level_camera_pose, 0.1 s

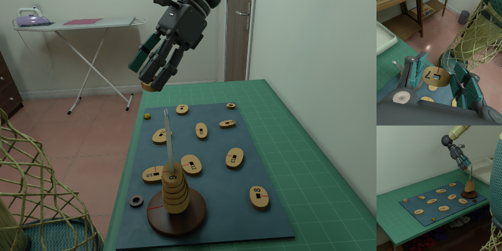R -92 178 484, -63 70 -32, -46 -1 89, 60. Camera 498, -3 54 84, 100 5 0
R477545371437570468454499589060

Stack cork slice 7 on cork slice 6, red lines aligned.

R481539361431570482475500597054
